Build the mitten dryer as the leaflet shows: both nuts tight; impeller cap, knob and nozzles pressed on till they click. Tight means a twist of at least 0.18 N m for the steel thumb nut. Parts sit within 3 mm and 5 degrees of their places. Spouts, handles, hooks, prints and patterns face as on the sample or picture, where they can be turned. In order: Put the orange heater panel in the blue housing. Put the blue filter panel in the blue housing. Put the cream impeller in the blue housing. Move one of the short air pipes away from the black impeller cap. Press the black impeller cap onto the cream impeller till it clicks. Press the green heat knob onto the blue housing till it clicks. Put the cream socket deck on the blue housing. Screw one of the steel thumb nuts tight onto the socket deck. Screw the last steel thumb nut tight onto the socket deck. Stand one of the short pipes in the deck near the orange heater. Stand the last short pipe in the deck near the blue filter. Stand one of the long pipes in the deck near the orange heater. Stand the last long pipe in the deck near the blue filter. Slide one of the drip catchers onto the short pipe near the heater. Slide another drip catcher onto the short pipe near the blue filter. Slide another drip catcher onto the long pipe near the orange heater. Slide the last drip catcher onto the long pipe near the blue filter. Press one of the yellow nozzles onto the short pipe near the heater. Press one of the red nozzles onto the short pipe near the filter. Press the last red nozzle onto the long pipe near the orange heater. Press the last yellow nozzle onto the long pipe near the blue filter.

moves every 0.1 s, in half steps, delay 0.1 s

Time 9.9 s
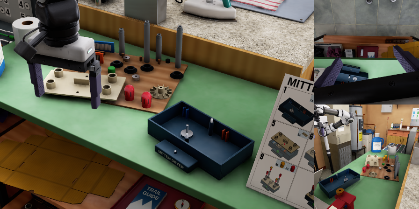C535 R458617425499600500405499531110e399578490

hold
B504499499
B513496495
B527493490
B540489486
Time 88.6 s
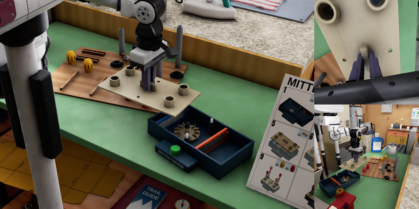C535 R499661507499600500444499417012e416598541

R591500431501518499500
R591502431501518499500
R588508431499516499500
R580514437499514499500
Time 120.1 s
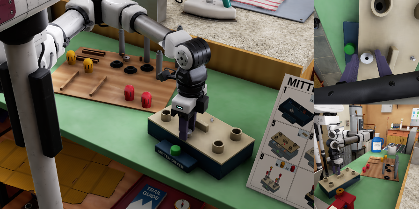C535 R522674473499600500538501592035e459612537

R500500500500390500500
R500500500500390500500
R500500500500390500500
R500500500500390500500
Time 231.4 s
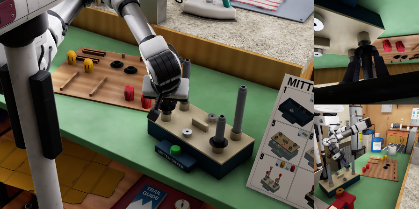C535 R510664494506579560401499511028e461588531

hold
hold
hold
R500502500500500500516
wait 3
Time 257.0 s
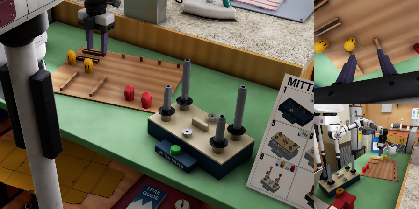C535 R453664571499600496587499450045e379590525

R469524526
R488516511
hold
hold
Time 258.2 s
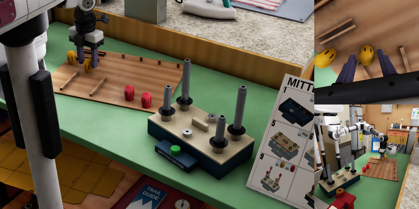C535 R445682578500600499586499450045e376599525

hold
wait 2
R500500500500500500460
R500500500499500499460
R500500500499500499460
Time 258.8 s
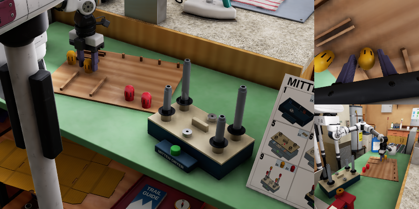C535 R445684578500600499586499450045e376601526

R500500500500500500500
R500500500500500500460
hold
R500490500
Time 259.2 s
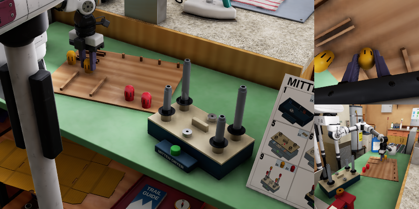C535 R445684578501600499586499450030e376601526

R501474499
R511454488
R526438467
R545432446
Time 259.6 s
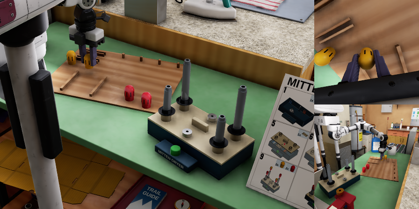C535 R446678576501600499586499450030e375598525

R557440430
R563450422500500500500
R567458418e513490506
R570462415e518508516
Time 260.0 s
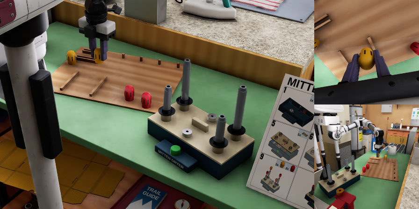C535 R458666561500600500586500449030e378589523

R570466415e525500517
R569468416e535500521
R570468415e543508527
R570466415e548500527
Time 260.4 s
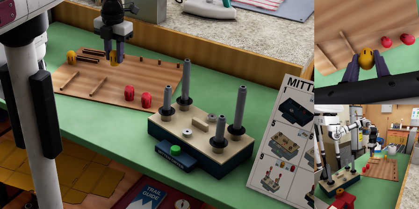C535 R472659543500600500586500449030e383589527

R569466416e557486523
R570466415e564502530
R570466415e573504530
R569468416e579488522
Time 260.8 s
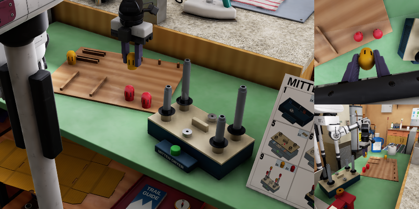C535 R487652526500600500586500449030e395589532

R570468415e585492522
R570466415e593502521
R570466415e599494512
R570466415e602496508
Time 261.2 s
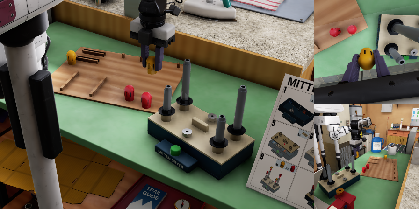C535 R501645508500600500586500449030e413588537

R570466415e609502503
R568468414e607494493
R569468416e607482482
R569468416500498500500e612498479
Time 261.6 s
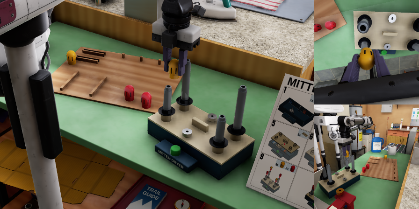C535 R515638490499600500586500449030e435586537

R568468414e613502472
R568474414
R571480413
R567498418
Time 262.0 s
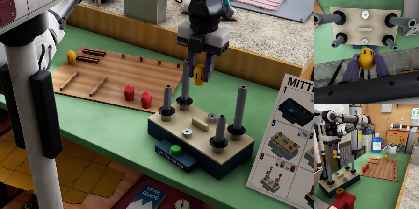C535 R529632473499600500586501450030e458585531

R561526425
R543544445
R524548470
R508534491
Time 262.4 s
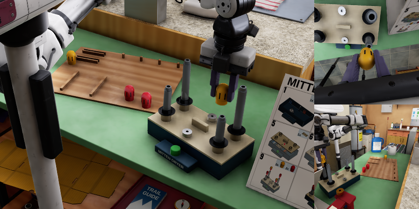C535 R540637459499600500586501450030e475584522

R501516499
R499504501
hold
hold
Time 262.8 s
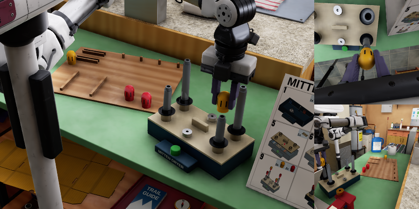C535 R541640458499600500587500450030e476585522

R500512500
R500524497
R500528497
R501524499
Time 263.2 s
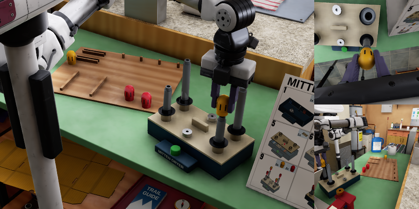C535 R541643458499600500587500450030e476586522

R501522501
R500522503
R499530504
R500538503
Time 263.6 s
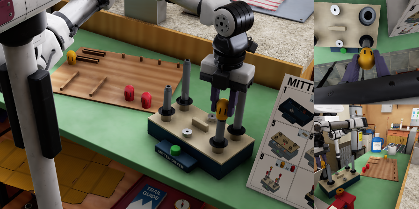C535 R541645458500600500587500450030e477587522

R500546503
R499554501
hold
hold
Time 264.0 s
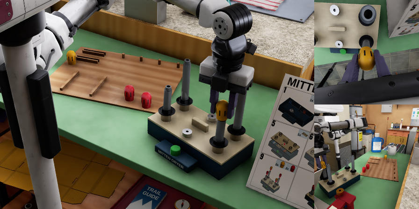C535 R541648458501600501586500450031e477587522

R500534506
hold
R502532504
R502518504
R502502504e501504501
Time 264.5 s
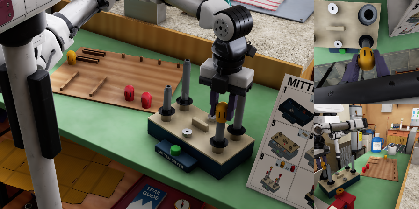C535 R541648458500600499587500450030e477589523

R502500504
hold
hold
R500500503503500500510
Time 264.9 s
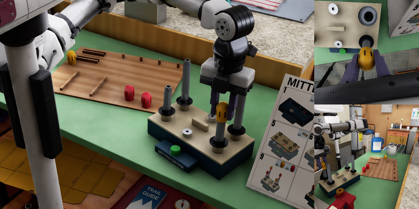C535 R541648458499600499587500450030e477590523

hold
hold
hold
R500494500
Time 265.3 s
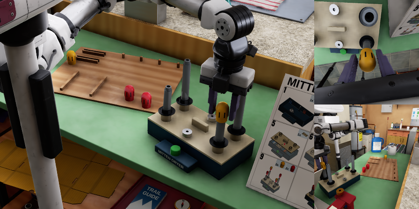C535 R541648459499600500587501450040e477589523

R500484500
R500470500499500499500
R501458499
R501458499499500499500
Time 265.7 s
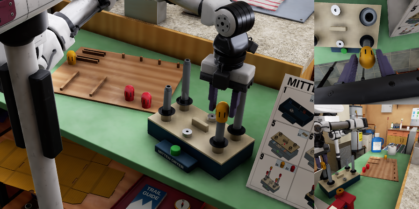C535 R541645459499600500586500450040e477588522

R501464499
R500478500
R500490500
hold
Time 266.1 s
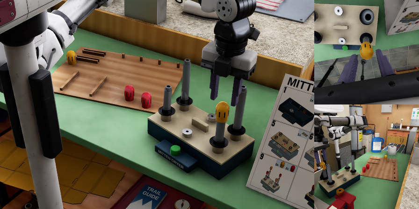C535 R541637459500600499586500450040e476585522

hold
R500500500500500500460
hold
hold
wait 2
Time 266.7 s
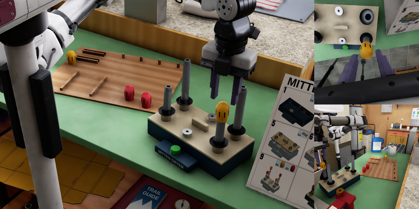C535 R541637459500600499586500450032e476584522

hold
hold
hold
R500504500
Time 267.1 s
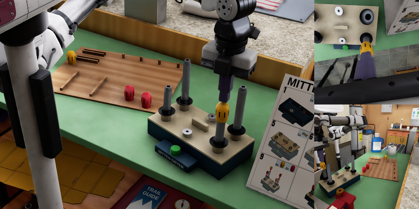C535 R541637459500600499586500450000e476584522

R500512500
R500518500
R500518500
R500522500
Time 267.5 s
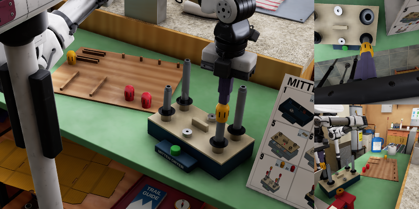C535 R541638459500600499586499450000e476585522

R500530500
R499536501
R499542501
R500546503
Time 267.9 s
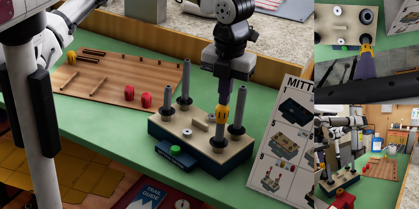C535 R541639458501600499586499450000e476585522

hold
hold
R500528503
R500510503
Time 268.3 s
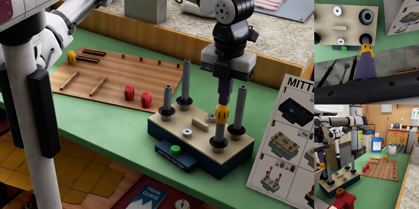C535 R541639458501600499586498450000e476585522

R501492501
R500476500
R499476499
R499488499
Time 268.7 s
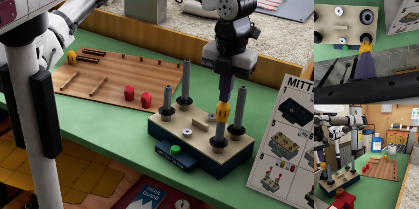C535 R541636459500600499586500450000e476584521

hold
hold
hold
hold
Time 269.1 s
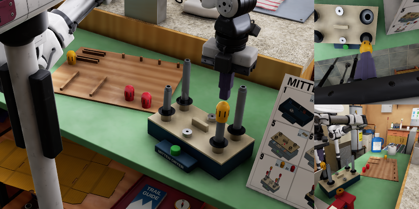C535 R541635458500600499586500450000e475583521

hold
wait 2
R499498501500500500540
R494490510500500500540
R486480522500500500540
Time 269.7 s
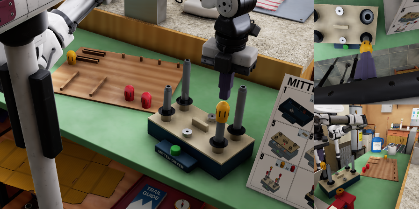C535 R541635459500600499586500450000e475583521

R469478547500500500540e455502530
R453482571500500500537
R443490586
R439494590
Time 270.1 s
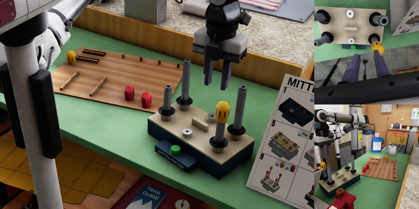C535 R535631467500600499586499450038e466583527

R438498592
R438502592e406524537
R436504593e406528531
R436502593e407526524
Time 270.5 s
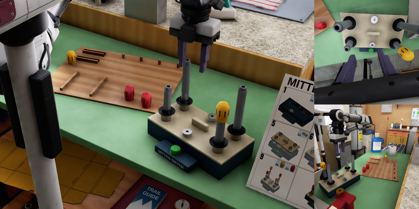C535 R522631486501600499586499450046e447586535

R438502592e408522517
R438506592e412526512
R439518590e415532508
R442532587e416516498
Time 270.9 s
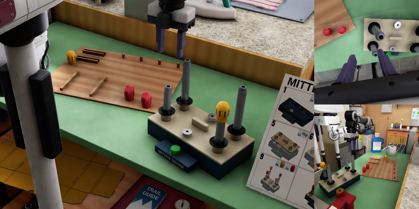C535 R509631505500600499586499450046e427592540

R448552577501500501500e420508494
R454570564e435522495
R467590546e453542501
R478602531e470550503
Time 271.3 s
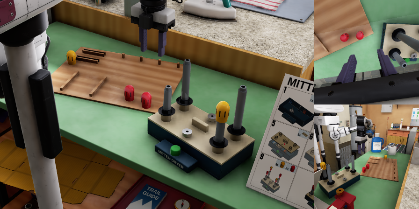C535 R498641522500600499586500450046e410596539

R488602516e485550505
R496596504
R500576500
R501552499
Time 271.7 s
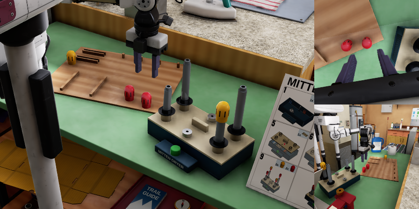C535 R495662526500600499586500450046e406607540

R500526500
hold
hold
hold
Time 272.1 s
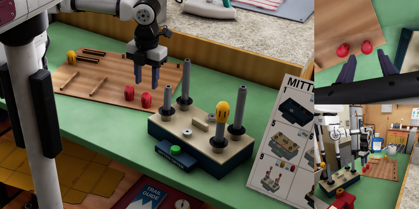C535 R495669526500600499587500450046e406610541

R500514497
R500532497
R501552499
R500562500
R500558500
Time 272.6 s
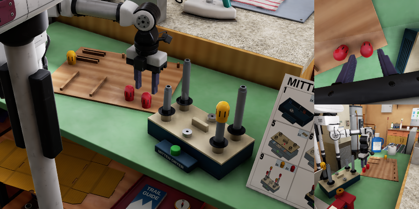C535 R495675526500600499587500450046e406613541

R500544500
R500524500
hold
hold
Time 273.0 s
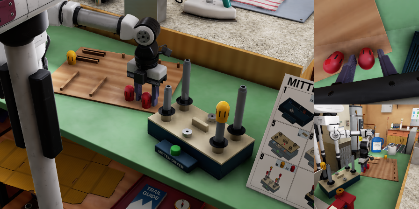C535 R495685526500600499587500450046e407617541

hold
R500500500500500500460
R500500500500500500460
R500500500500500500460
hold
R500500500500500500468
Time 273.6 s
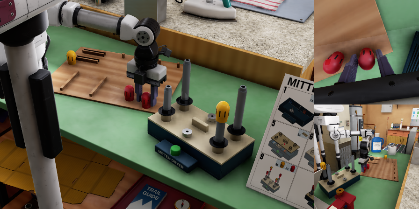C535 R495685526500600499587500450032e407617541

hold
R500490500
R500476500
R503450497
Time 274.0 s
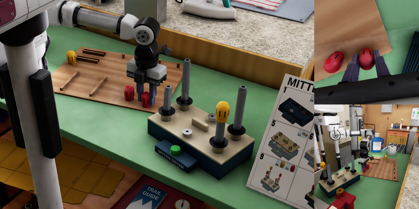C535 R495683526500600499587500450030e407617541

R505424491
R509408478e514458499
R513404464e524458500
R521406449
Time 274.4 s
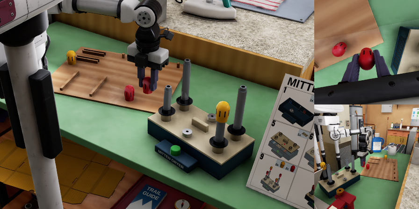C535 R496667523500600500587500450030e407610541

R526412437
R530422430
R532430422
R535438419
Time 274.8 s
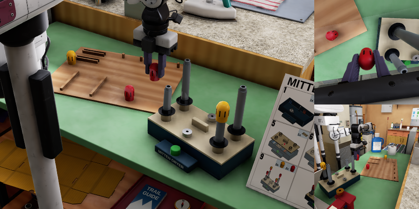C535 R502650509500600500586500450030e416600541

R533444417
R528462429
R521486449
R511502472
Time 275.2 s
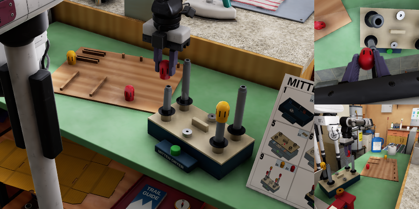C535 R508640494500600500586500450030e429591539

R505504488
hold
hold
hold
R500512500
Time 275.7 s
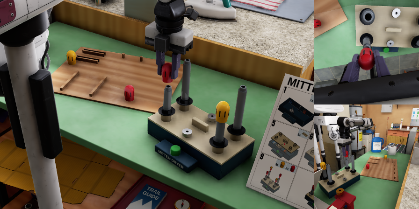C535 R509640491500600500586500450030e433590539

R500524500
R500528500
R500524500
R500522500
